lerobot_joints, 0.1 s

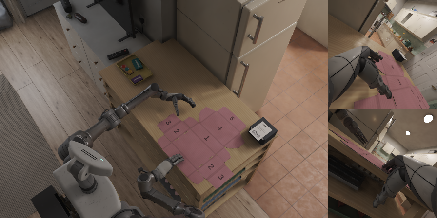R joints 46 22 -102 106 -32 -102 111, 519 20 793, 62 -1 -78, 78 -1 62, 104, tips 9 -10 133, 25 115 134, 6 116 135, -11 114 131. L joints 42 31 -9 57 102 -59 13, 787 216 891, -10 -96 -25, -99 8 8, 104, tips 9 10 133, 25 -112 135, 6 -113 135, -11 -113 131. Torso joints 711. Base. Camera 29 -564 2549, 33 44 -84, 78 -63 -2
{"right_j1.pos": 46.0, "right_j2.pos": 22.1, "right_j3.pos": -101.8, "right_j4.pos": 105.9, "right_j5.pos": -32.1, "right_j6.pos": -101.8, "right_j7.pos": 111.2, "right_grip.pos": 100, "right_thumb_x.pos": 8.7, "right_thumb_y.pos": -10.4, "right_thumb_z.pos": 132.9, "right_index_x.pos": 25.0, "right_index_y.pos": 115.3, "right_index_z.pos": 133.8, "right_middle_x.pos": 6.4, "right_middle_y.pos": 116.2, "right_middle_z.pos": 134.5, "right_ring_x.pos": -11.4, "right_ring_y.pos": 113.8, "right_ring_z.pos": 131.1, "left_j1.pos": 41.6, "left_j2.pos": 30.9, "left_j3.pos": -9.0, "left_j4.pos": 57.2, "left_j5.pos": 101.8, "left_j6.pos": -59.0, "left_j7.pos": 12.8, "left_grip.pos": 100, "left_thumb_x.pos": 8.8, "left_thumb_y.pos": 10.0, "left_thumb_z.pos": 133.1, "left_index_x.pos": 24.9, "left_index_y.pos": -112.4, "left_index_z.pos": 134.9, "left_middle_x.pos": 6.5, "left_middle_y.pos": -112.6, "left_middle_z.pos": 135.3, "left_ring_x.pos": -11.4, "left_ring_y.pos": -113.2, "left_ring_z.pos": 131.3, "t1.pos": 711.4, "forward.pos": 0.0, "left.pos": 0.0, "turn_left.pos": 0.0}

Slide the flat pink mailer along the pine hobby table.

{"right_j1.pos": 43.7, "right_j2.pos": 21.6, "right_j3.pos": -101.8, "right_j4.pos": 107.4, "right_j5.pos": -34.0, "right_j6.pos": -103.6, "right_j7.pos": 109.4, "right_grip.pos": 91, "right_thumb_x.pos": 8.8, "right_thumb_y.pos": -9.9, "right_thumb_z.pos": 133.1, "right_index_x.pos": 25.0, "right_index_y.pos": 108.8, "right_index_z.pos": 135.6, "right_middle_x.pos": 6.4, "right_middle_y.pos": 107.8, "right_middle_z.pos": 135.5, "right_ring_x.pos": -11.4, "right_ring_y.pos": 113.0, "right_ring_z.pos": 131.4, "left_j1.pos": 41.6, "left_j2.pos": 30.9, "left_j3.pos": -9.0, "left_j4.pos": 57.2, "left_j5.pos": 101.7, "left_j6.pos": -59.0, "left_j7.pos": 12.8, "left_grip.pos": 100, "left_thumb_x.pos": 8.8, "left_thumb_y.pos": 9.9, "left_thumb_z.pos": 133.1, "left_index_x.pos": 24.9, "left_index_y.pos": -112.5, "left_index_z.pos": 134.8, "left_middle_x.pos": 6.5, "left_middle_y.pos": -112.6, "left_middle_z.pos": 135.3, "left_ring_x.pos": -11.4, "left_ring_y.pos": -113.2, "left_ring_z.pos": 131.3, "t1.pos": 711.4, "forward.pos": 0.1, "left.pos": 0.1, "turn_left.pos": 0.0}
